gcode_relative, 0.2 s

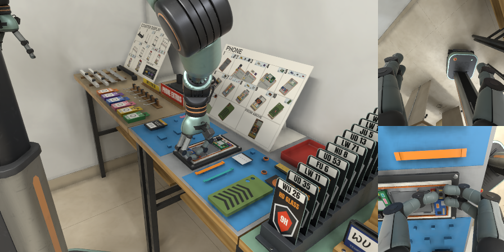R 175 -414 803, 1 1 -100, -66 75 0, 8, tips 0 -13 129, 12 12 131, -12 12 131. L 469 332 1027, 0 0 -100, 0 -100 0, 126, tips 0 75 145, 12 -74 147, -12 -74 147. Base. Camera -541 -487 1283, 88 11 -46, 12 -99 0

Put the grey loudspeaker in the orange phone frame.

T1 G91 G1 X-0.4 Y0.0 Z-2.4 A0.0 B0.0 C0.0 S0.0
